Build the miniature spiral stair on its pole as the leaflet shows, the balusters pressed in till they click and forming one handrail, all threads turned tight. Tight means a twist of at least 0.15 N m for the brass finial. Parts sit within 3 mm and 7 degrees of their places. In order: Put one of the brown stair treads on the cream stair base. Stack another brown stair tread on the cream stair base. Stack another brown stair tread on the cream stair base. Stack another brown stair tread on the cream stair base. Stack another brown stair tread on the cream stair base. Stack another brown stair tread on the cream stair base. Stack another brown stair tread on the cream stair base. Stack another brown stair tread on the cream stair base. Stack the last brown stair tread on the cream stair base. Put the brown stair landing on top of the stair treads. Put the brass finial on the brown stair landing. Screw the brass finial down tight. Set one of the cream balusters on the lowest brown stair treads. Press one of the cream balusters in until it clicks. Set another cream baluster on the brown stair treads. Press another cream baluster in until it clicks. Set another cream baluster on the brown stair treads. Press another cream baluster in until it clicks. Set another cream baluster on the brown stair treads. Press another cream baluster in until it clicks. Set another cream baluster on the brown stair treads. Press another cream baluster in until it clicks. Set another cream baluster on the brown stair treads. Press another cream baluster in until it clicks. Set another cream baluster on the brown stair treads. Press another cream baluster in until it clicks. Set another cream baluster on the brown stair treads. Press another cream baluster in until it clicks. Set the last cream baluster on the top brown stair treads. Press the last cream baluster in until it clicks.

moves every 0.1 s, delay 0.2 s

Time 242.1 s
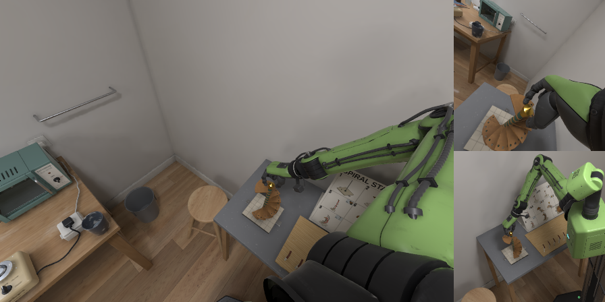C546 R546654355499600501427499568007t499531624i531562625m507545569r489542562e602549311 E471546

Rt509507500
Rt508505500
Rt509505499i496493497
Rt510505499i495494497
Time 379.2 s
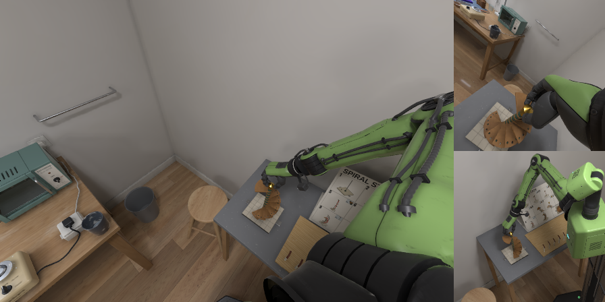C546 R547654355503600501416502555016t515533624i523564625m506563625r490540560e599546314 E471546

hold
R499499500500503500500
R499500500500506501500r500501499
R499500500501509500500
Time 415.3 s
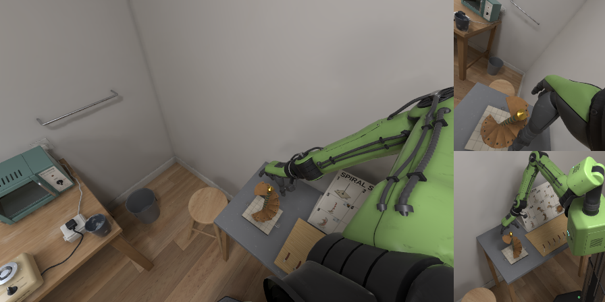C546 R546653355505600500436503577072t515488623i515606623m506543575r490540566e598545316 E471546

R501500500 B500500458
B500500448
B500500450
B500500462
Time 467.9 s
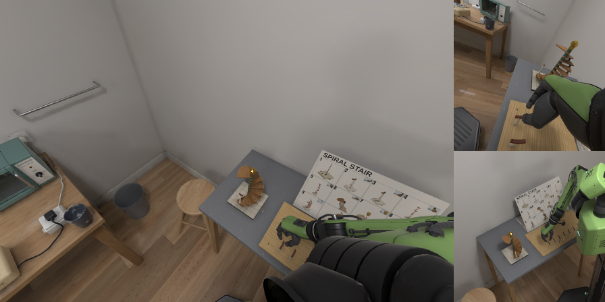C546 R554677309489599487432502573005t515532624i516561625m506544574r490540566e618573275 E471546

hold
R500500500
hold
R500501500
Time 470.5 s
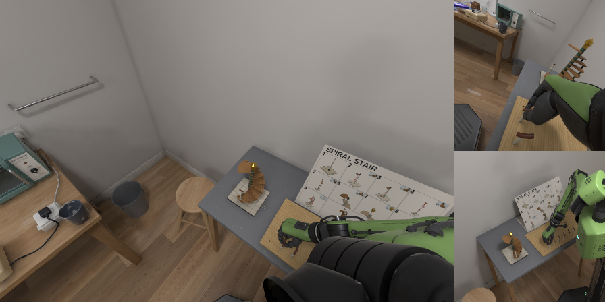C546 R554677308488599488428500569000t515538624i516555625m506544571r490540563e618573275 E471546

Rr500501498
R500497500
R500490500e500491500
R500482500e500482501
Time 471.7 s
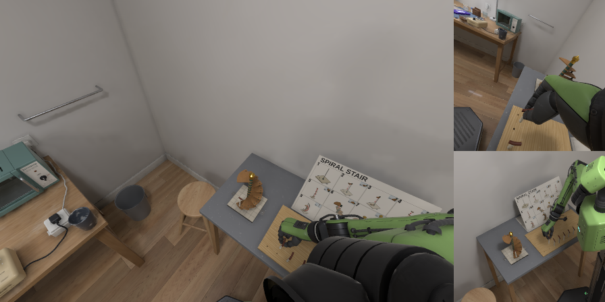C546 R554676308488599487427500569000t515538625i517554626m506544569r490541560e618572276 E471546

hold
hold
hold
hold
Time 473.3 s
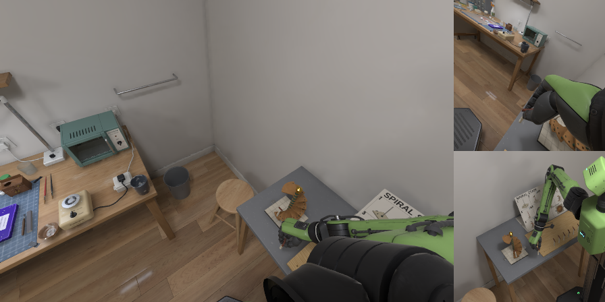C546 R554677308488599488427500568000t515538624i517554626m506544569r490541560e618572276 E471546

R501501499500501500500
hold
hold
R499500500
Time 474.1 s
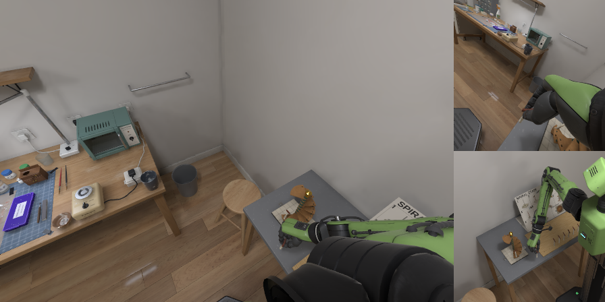C546 R554677308488599488428500569000t515538624i517554626m506544569r490541560e618573275 E471546

R504503511499511498500
R506504518499518497500
R507504523499523496500
R509503524500525496500
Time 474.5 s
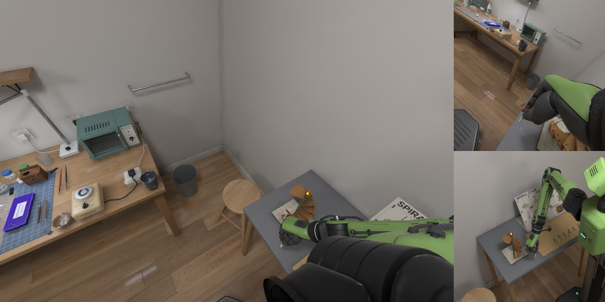C546 R556678313489599489442503582000t515538624i517554626m506544569r490541560e618575274 E471546

R510502523500526497500
R510501521500526498500
R509501520501526498500
R509500519501525499500i500494497m500500499
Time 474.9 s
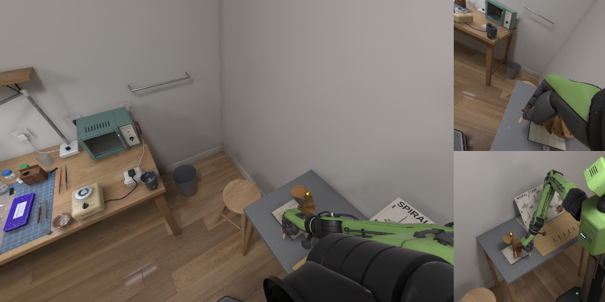C546 R561679323489599492477505597000t515538624i517554626m506544569r490541560e617580271 E471546

R510500517501525500500i500494498
R510499516501526500500
R510498514502526500500i501495499
R510497513502526500500t501505499
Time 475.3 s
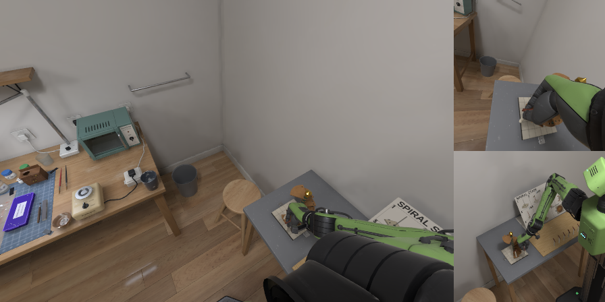C546 R564679329488599497510504599000t515538624i516555626m506544568r490541560e615587268 E471546

R510497512502525501500
R509496510503525502500
R509496509503526501500
R508496508503526501500
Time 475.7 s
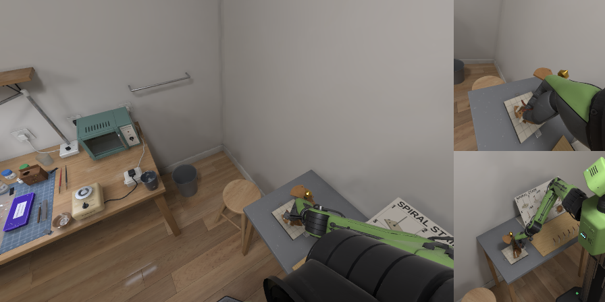C546 R569677335486599505545502589000t515538625i516554626m506544568r490541560e612593266 E471546

R508495506503525502500
R508494504504524502500
R507495502503521501500
R504496502502516501500
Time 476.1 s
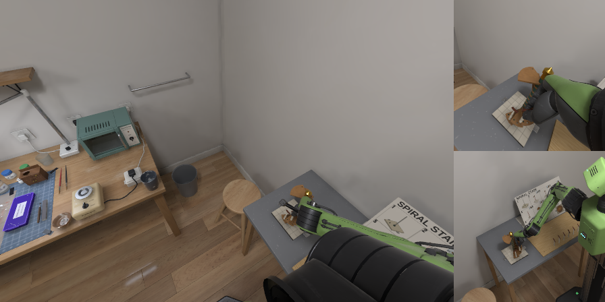C546 R572676337487598515575500566000t515538625i516554626m506544568r490541560e608599265 E471546

R503497501502511500500
R502498500501506500500
hold
hold
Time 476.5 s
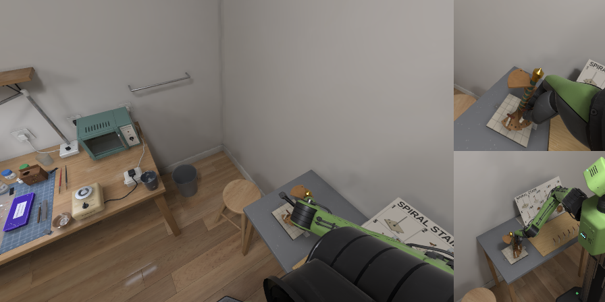C546 R574674338489597519586500552000t515538625i516554626m506544568r490541560e606602265 E471546

hold
R499499501501499500500
R498498502501499501500
R498498501501499501500
hold
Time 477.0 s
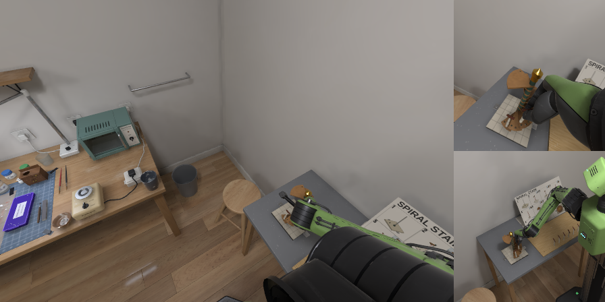C546 R573674338488597520585500553000t515538625i516554626m506544568r490541560e606602265 E471546

hold
hold
R500502500
R500509500e501508500
R500517500e501517500
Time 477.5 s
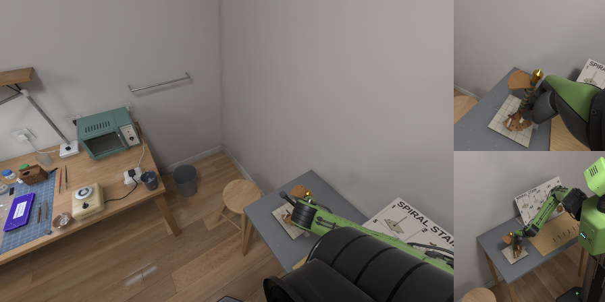C546 R573674338487597520585500553000t515538625i516554626m506544568r490541560e606602265 E471546

R499523499e500522500
R499522500e500522500
R499518500e501519501
R500510500e501510501
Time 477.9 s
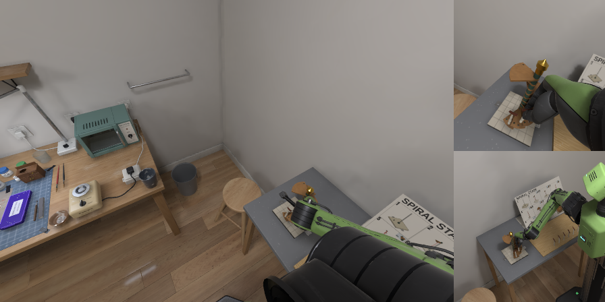C546 R573674338487597520585500553000t515538625i516554626m506544568r490541560e606602265 E471546

R500503499
hold
hold
hold
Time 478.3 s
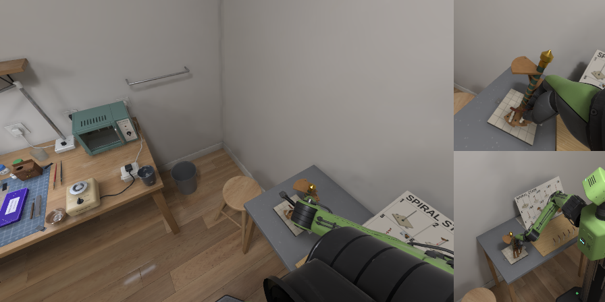C546 R573674338488597520585500553000t515538625i516554626m506544568r490541560e607601265 E471546

hold
R499500501
hold
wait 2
R500501500
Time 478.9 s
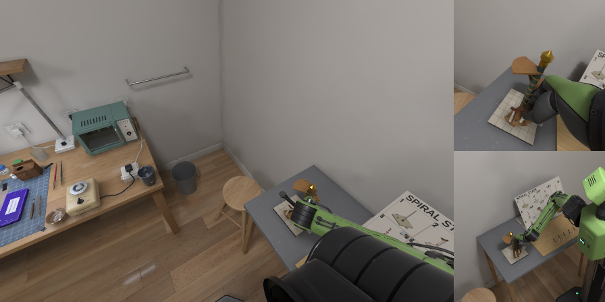C546 R573674338488597520585500553000t515538625i516554626m506544568r490541560e606602265 E471546

R500504500e501503500
R500506500e502506501
R499505499e502505501
hold
R500500500
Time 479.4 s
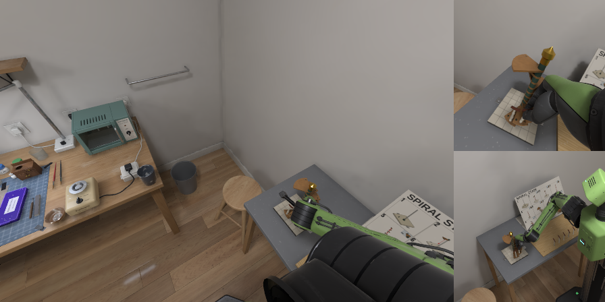C546 R573673338487597520585500553000t515538625i516554626m506544568r490541560e606602265 E471546

hold
hold
hold
hold
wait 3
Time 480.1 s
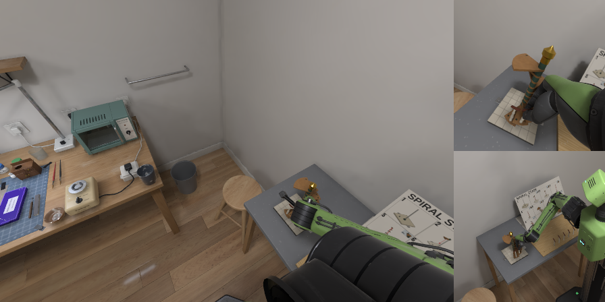C546 R573673338488597520585500553000t515538625i516554626m506544568r490541560e606602265 E471546

Rt500504499i500496499
Rt500501500i500499500
Rt500499500i500501500
Rt500498500i500502500
Rt500497500i500503500
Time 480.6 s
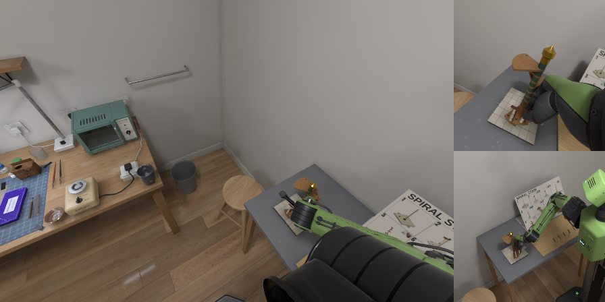C546 R573673338488597520585500553000t515537625i516555627m506544568r490541560e606602265 E471546

Rt500496500i499505500
Rt500494499i499508499m500500502r500499503
Ri499506499m500500505r500499504
Rm500500505r500499504
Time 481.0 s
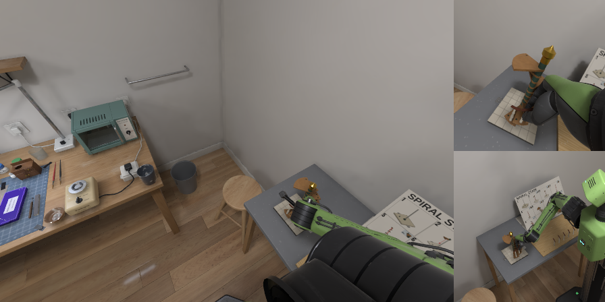C546 R573673338488597520585500553002t515534625i516559626m506544568r490541560e606602265 E471546

Rt500499500m500499503r500500503
Rm500500502
hold
hold
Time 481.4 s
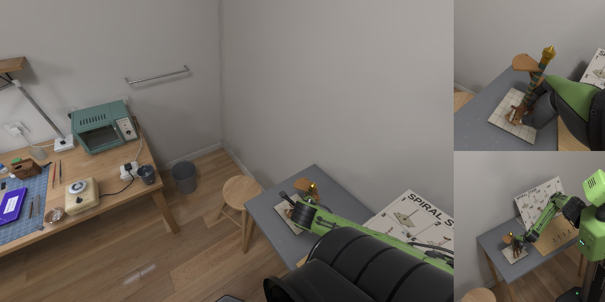C546 R573673338488597520585500553009t515530624i515564625m507543573r490540566e606602265 E471546

R499498500500498500500t500492500i500508500
R499496501500496499500t500488500i500512500
R498494501500493498500
R497492501500492498500
R496491501500491498500
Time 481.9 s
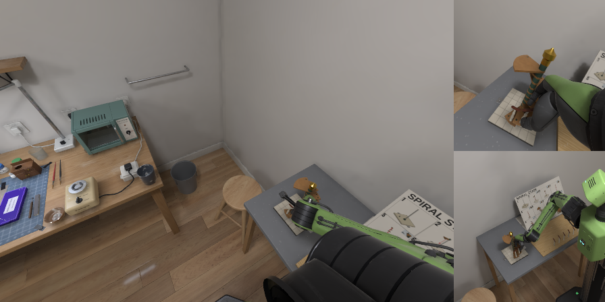C546 R573672339488597520582499558024t515520624i515574625m507544574r490540566e608599266 E471546

R496492501499490498500
R495492500499490497500
R495492500499491497500
R494493499499491498500
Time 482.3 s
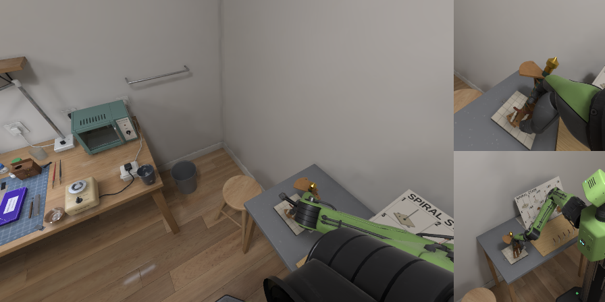C546 R571668339489598517572496570027t515518624i515576625m507544574r490540566e611594269 E471546

R495494499499492498500
R496496499499494499500
R497497500500496499500
hold
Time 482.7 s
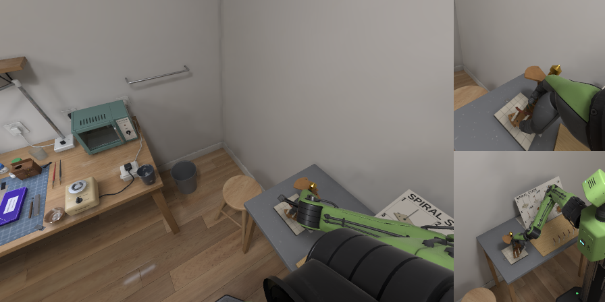C546 R569666338490598515564495576027t515518624i515576625m507544574r490540566e612590271 E471546

R499500500500499500500
R500500500
hold
hold
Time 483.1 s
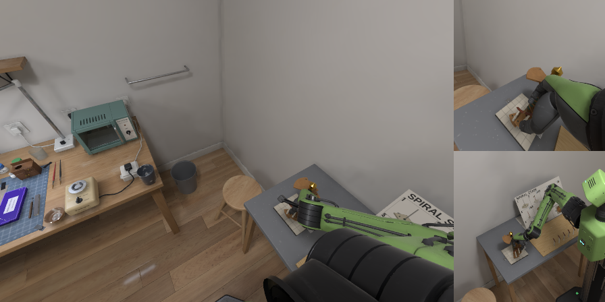C546 R569666339490598515563495578027t515518624i515576625m507544574r490540566e613589272 E471546

hold
R500505500e499507499
R499513500e499515499
R499521499e499522498
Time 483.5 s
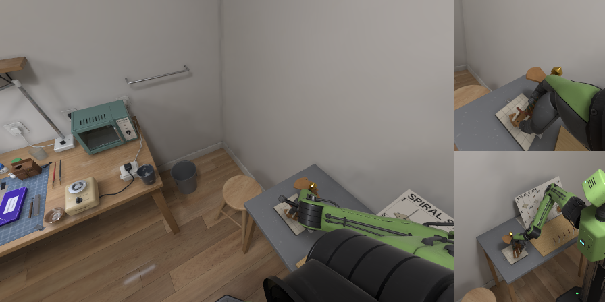C546 R569666339490598515563495578027t515518624i515576625m507544574r490540566e613589272 E471546

R500524499e499524499
R500521500e500521501
R500515500e500515501
Re500507500
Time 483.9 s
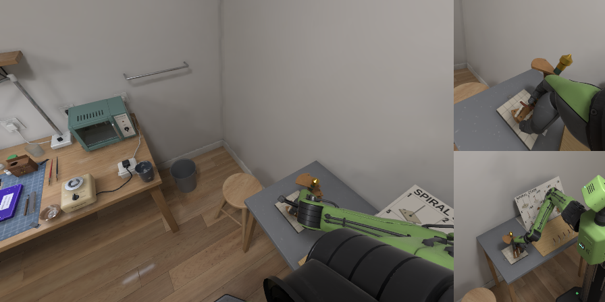C546 R569666339490598515563495578027t515518624i515576625m507544574r490540566e613588272 E471546

hold
Rm500500501r500500501
hold
Rm499500501
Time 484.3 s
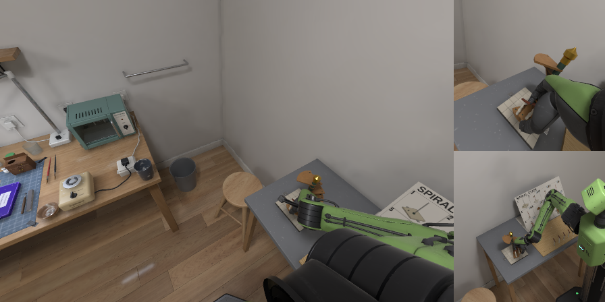C546 R569666339490598515563495578027t515518624i515576625m507544574r490540565e613589272 E471546

hold
R500502500
R499503501m500500501
R500504501
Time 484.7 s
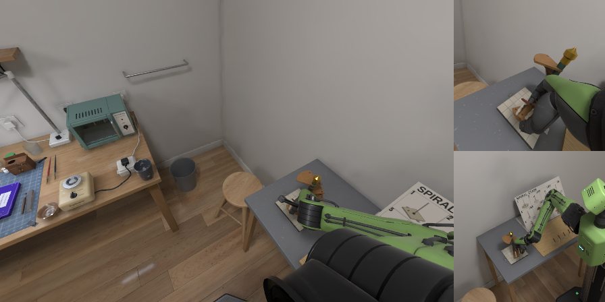C546 R569666339490598515563495578027t515518624i515576625m506544574r490540566e613589272 E471546

R500506501m500500502
R500506501499500501500
R501506501r500500502
R501505501
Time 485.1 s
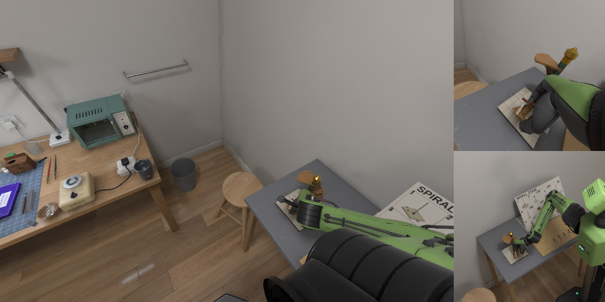C546 R569666339490598514563495578027t515518624i515576625m506543573r490540565e612591272 E471546

Rm501500503
hold
R501503501500500501500r499500501
R501500501
R499493501501500500500
R496484500502500500500
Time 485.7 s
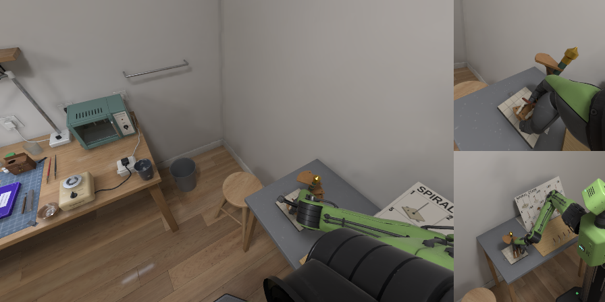C546 R569666339490599514563495578027t515518624i515576625m507543575r490540567e613590272 E471546

R491478500503500500500m500500499
R485477499503500499500r501500499
R484481499
R487489500
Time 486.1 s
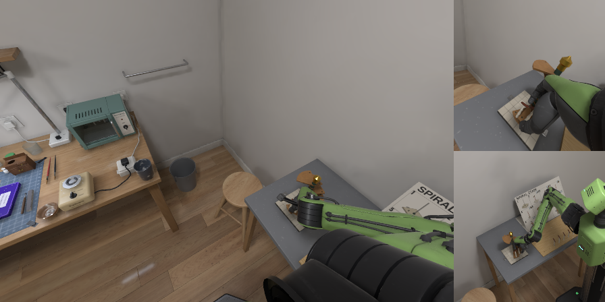C546 R566659338491598517563492578027t515518624i515576625m507543576r489540567e613585276 E471546

R493496501m499500499
R497499500
hold
hold
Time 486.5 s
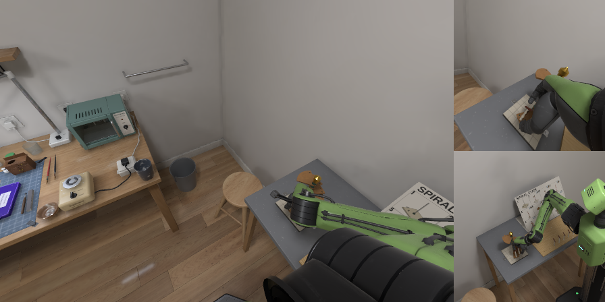C546 R561655338491598518563491577027t515518624i515576625m506543575r490540566e612589274 E471546

hold
R498502498499495499500t500508500i500492500
R495504496497489497500t500512500i500488500
R492505493495482495500t500512500i500488500
R490506491494478493500t500501500i500497500
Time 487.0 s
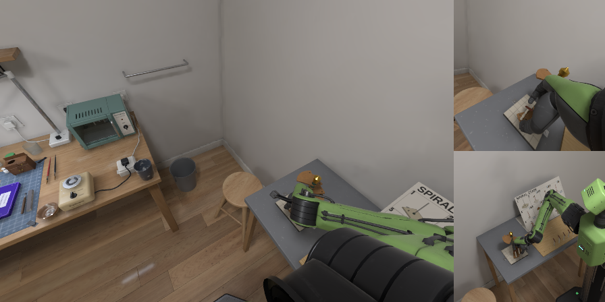C546 R561656337492598516556491582018t515524624i515570626m506543574r490540566e613588274 E471546

R489507489494475493500t500506498i500493498m500500498r500500498
R489507488494475493500t500501500i500499500m500501500r499500500
R489507487495474493500t500504499i500495499
R489507486495474493500t501504499i501495499m500500497r500501498
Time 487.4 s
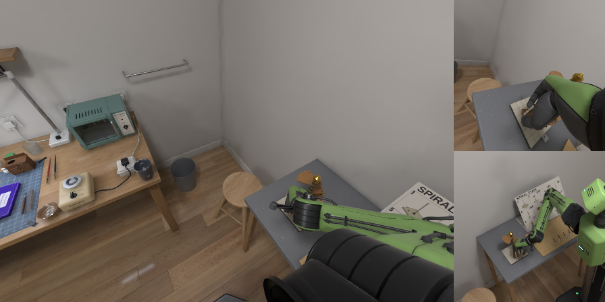C546 R557658334498600507529494596008t515530624i516563625m506543573r490540565e614585275 E471546

R490506485496474494500t500501500i500499500m500500501r500500501
R490505485496474494500i499500500m500500501r501500501
R490505485497474494500t500503499i500497499m500500499r500500499
R490505484497474495500t500499500i500501500m500500501r500500501
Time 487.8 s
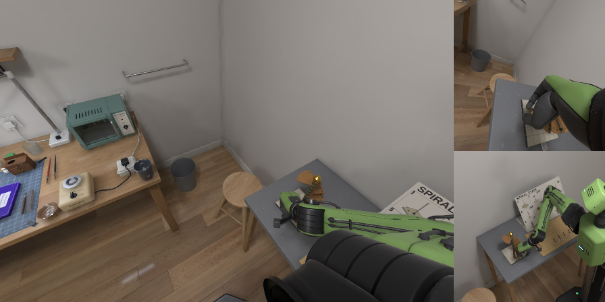C546 R553661328507600501491499600004t515533623i516559625m506543573r490540565e615581276 E471546

R490504483498474495500t500503499i500497499m500500499r500500499
R490504483499474496500t500503500i500497500m500500497r500500497
R490503483499473496500m500500497r500500497
R491502482499473496500m500500497r500500497
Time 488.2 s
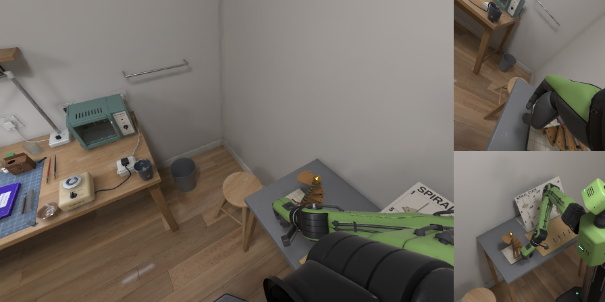C546 R549663321514599503454504589002t515534623i516558624m506544573r490540565e616578276 E471546

R491502483500475497500t499496501i499505501m500499503r500500504
R492502485501478498500r500500504
R494501488501483499500
R496500491500489499500t500498501m500501502
